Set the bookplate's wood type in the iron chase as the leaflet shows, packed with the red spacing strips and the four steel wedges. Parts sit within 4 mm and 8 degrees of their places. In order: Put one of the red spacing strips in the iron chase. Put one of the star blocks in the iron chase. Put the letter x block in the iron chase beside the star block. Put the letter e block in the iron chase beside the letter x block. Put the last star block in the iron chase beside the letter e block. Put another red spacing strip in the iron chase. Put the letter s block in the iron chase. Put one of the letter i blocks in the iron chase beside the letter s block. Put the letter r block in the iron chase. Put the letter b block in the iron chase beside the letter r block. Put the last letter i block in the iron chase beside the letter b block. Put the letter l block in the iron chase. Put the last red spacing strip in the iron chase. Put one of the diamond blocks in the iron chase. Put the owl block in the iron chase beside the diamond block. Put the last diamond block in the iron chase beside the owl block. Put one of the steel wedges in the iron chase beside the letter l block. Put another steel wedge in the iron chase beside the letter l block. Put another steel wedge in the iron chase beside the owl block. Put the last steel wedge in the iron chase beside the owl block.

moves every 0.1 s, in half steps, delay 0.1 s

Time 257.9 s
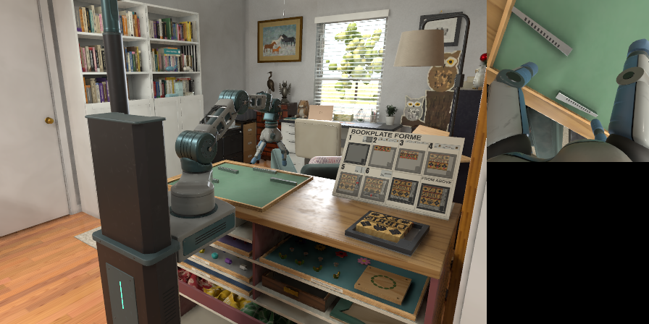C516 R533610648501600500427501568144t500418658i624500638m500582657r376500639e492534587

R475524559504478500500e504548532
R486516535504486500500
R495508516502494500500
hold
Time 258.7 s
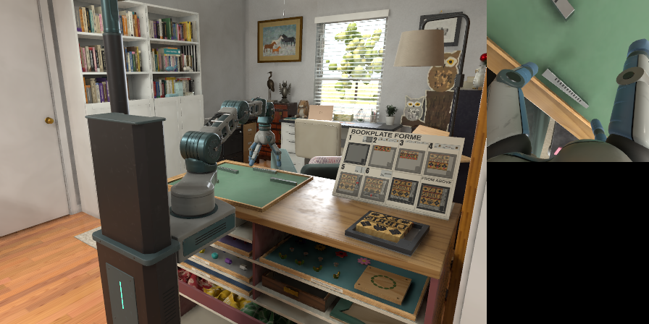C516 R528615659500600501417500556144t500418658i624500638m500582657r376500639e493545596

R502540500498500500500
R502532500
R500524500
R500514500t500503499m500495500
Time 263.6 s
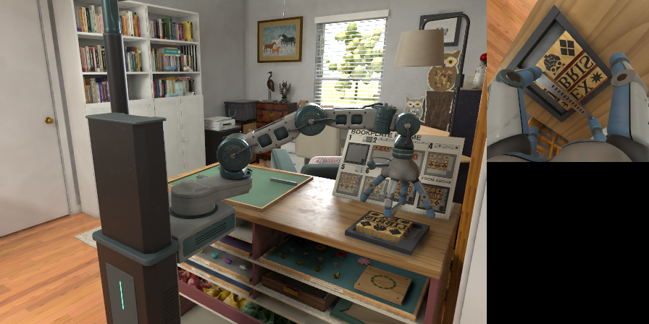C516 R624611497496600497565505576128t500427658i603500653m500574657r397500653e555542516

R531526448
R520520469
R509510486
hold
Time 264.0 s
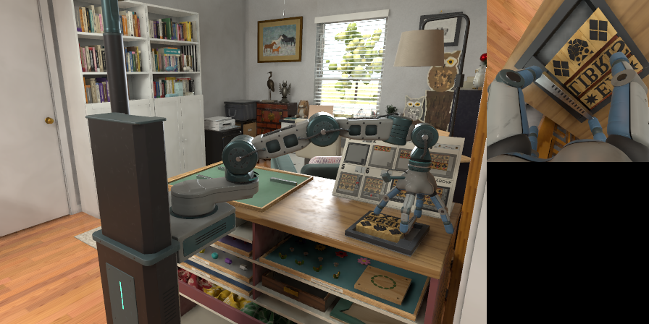C516 R630617487496600497565505576128t500427658i603500653m500574657r397500653e562548505

hold
R500498500
hold
R500508500t500504500i501500500m500492501r499500500
R500518500i502500499r498500499
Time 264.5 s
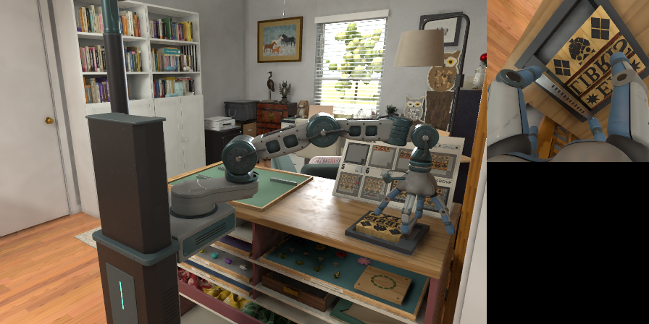C516 R630617486497600497565504576128t500427658i603500653m500574657r397500653e562549505

R502520500i503500498m500493501r497500498
R502514502i504500498r496500498
R502506504i504500498r496500498
R504502506t500503501i503500498r497500498
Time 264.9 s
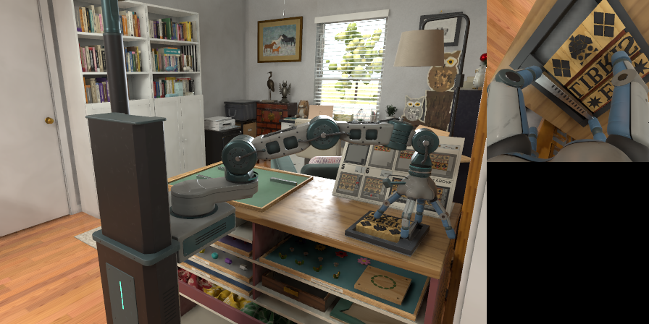C516 R630621486497600497565504576128t500427657i606500652m500574658r394500652e562551505

R504500504502500496500i502500498m500494501r498500498
R498502500506500494500e482524499
R494500502t500504500i502500499r498500499
R494500504502500498500i502500499r498500499
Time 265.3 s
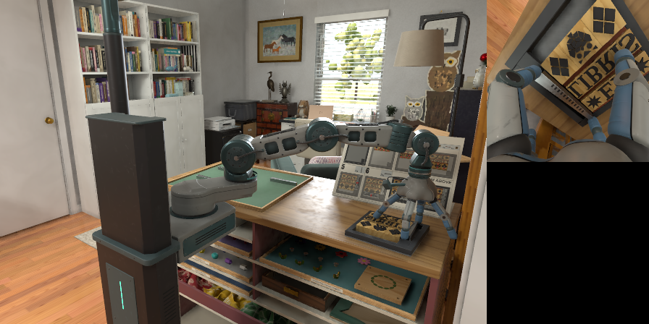C516 R631622487499600499565501576128t500426658i609500649m500573658r391500649e561554505

hold
hold
R498498500
hold
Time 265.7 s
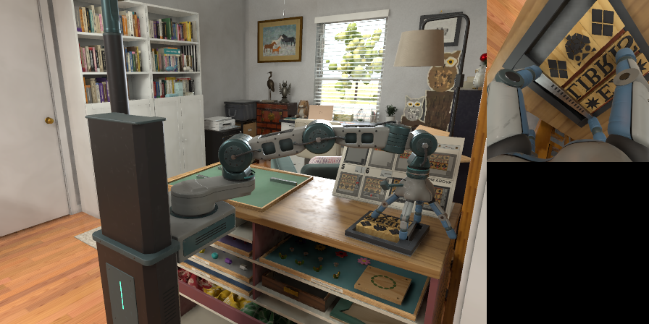C516 R630622488500600500565500576128t500426657i610500649m500573658r390500649e560554505

hold
R500500500t500503500m500496500
Rt500501500m500499500
Rt500499500m500501500
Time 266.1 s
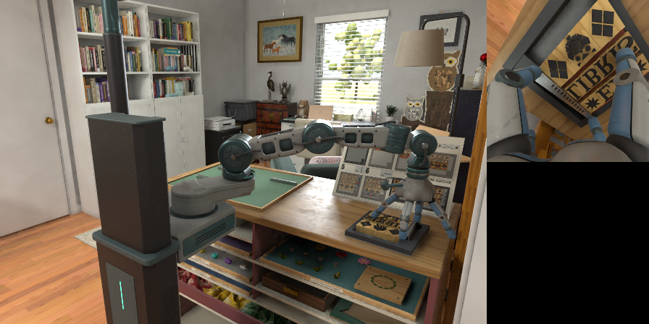C516 R630622488500600500565500576128t500426657i611500649m500574658r390500649e560554505

Rt500494500i502500498m500505500r498500498
Ri508500494r492500494
Ri510500493r490500493
Rt500499500i510500493m500502500
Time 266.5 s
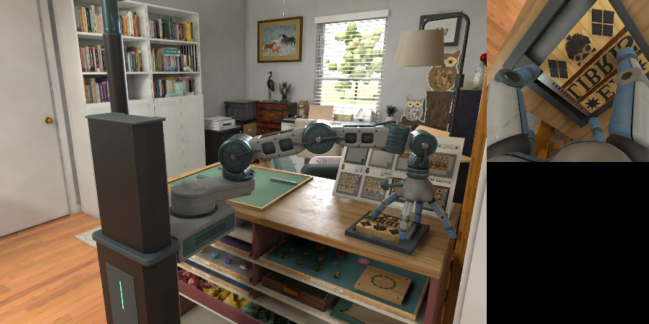C516 R630622488500600500565500576135t500422657i613500647m500576658r387500647e560554505

Ri506500495r494500495
Ri503500497
Ri502500498r497500497
hold
R500496500
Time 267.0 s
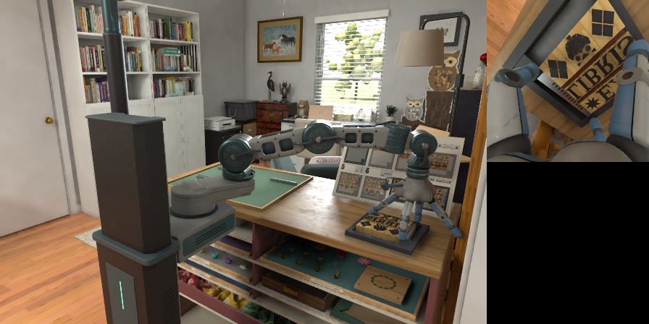C516 R630622488500600500565500576137t500421657i623500639m500578658r377500639e560554505

R500478500
R498458502
R493440512
R485436525t500506500m500495499e487454513
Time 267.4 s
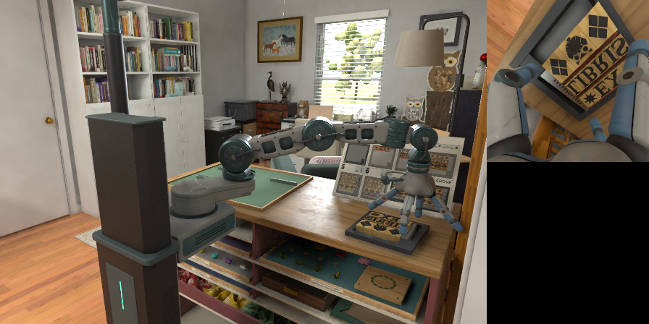C516 R630616488500600500565500576137t500421657i624500639m500578658r376500638e560552505

R469452546502498502500t500512500m500489499e475450527
R454472568504498504500t500512500m500489500
R439488595504498504500t500512500m500488500
R426498614504498504500t500512500m500487500
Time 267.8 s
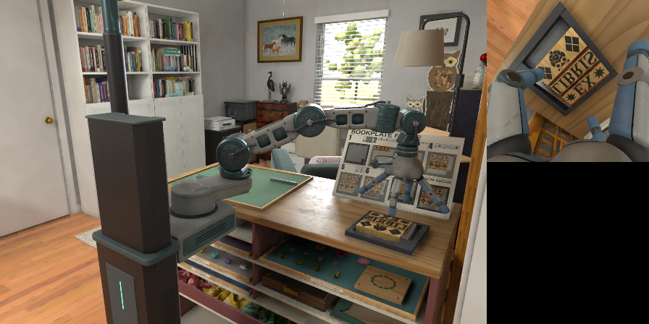C516 R622607499499600501565500576115t500433657i624500639m500568657r376500638e554542511

R419498624504498504500t500512500m500488500
R417498626502498506500t500512500m500488500
R417500626502498506500t500512500m500488500
R417500628502496504500t500512500m500488500e426470570
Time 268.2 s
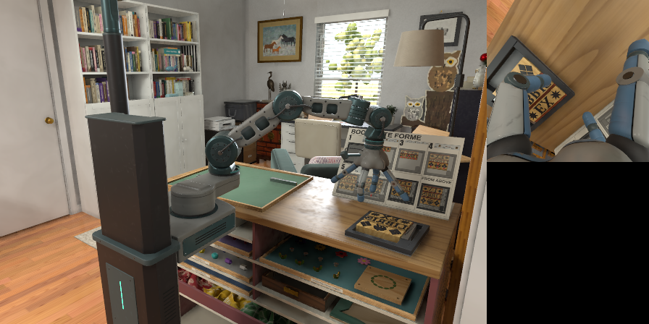C516 R605607525496600503563500577086t500449657i624500639m500553658r376500638e538532527

R417498626t500512500m500488500e424472566
R417500626t500512500m500488500e424478564
R417500626500498502500t500512500m500488500e431478560
R417500628t500512500m500488500e435480557
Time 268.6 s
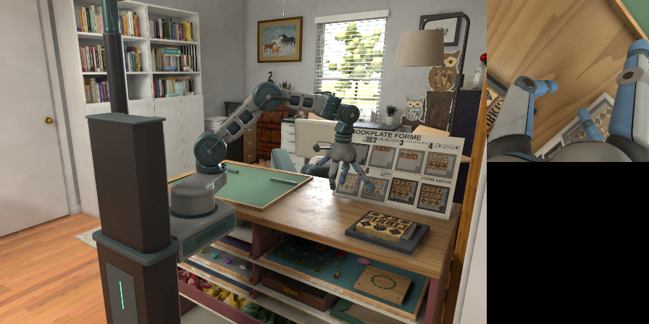C516 R587607552496600504562500578056t500464658i624500639m500539658r376500638e522526542

R417500628500496502500t500511500m500488500
R419500628t500505500m500493500
R417500628t500503500m500494500
R417504626500498500500t500503499m500497499
